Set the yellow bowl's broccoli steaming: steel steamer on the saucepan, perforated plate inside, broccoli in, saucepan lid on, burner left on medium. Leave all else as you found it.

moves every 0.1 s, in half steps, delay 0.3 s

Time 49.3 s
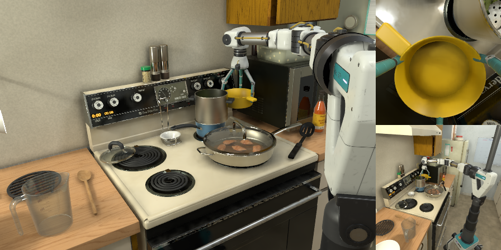C522 R559613622500600506430496571143t500426700i567543700m433542699e604534534

R503556489
R502540491
R502528493
R502516493
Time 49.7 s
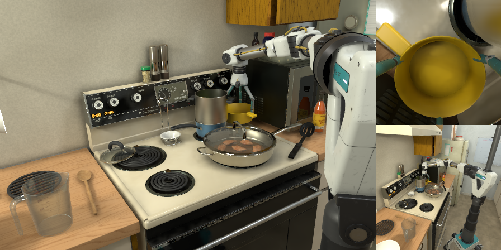C522 R559631621501600507429496570143t500426700i567543700m433542699e602536535

hold
hold
hold
R500496494t500511501i474491502m528489502
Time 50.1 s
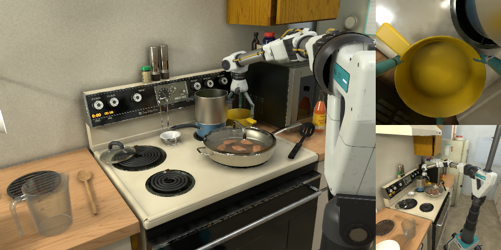C522 R559637620501600506429496570143t500426700i567543700m433542699e600537535

R500496494500498500500t500504501i491497502m509496502
Rt500499500i501500500m499500500
R500490494t500499500i501501500m499501500
R502466493t500498500i501501500m499501500
R502436493t500498500i501501500m499501500
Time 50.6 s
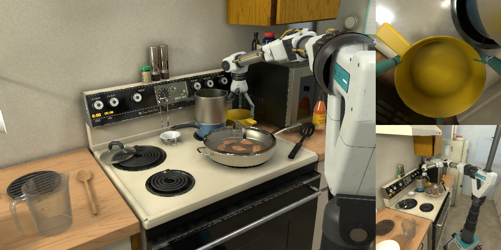C522 R559637620502600506429497570144t500426700i568543700m432543699e599537535

R503402497501510504500t500493500i504502500m496502500
R499376502502518506500t500502500i497494501m504494501
R490362503502528508500t500514501i483486503m517486503
R479358499502532508500t500525501i471481503m529481503
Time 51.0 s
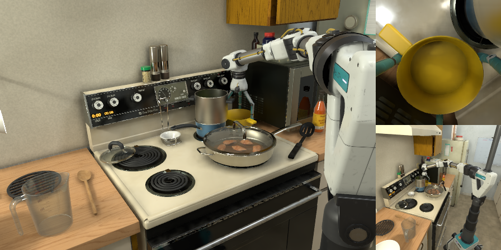C522 R559634620502600506428497570151t500422700i571545699m429544699e601537535

R462360489502534508500t500498499i503502499m497501499
R447364479501534510500t500494499i509505498m492505498
R428378463501532510500t500498499i507504497m494504497
R413394451501532510500t500511500i494496499m507496499
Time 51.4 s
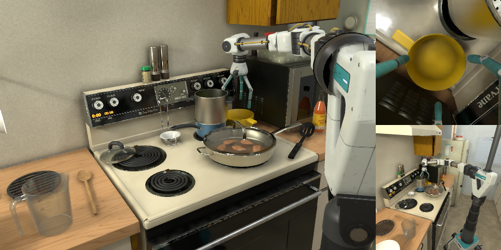C522 R557614622499600507438493578114t500436701i555532702m445531702e605534534

R399416438500528508500t500511500i491495500m509495500
R390436430500526506500t500511500i490494500m510494500
R384456421500522506500t500511500i491495500m510494500
R381470418500520506500t500511500i491495500m510494500
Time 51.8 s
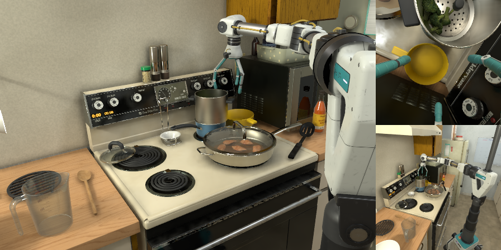C522 R547594618495599509453490588121t500435700i559534700m442534699e604532534

R380482414500516506500t500512500i490494500m510494500
R378490414500516506500t500512500i490494500m510494500
R378498414499516504500t500512500i490494500m510494500
R378502414497516505500t500512500i490494500m511494500
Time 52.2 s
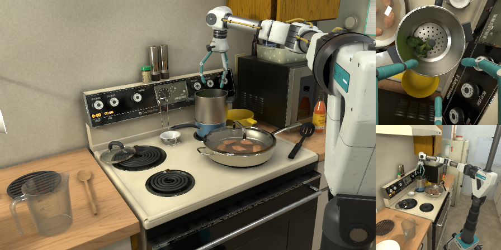C522 R529586606492599510466488593092t500450700i548528700m454526700e600531535

R378506414497516505500t500506500i489494500m511494500
R380510414498516507500t500506500i489494500m505497500
R380514414500516506500i495497500m505497500
R380518414500516506500t500504499i496498499m504498499
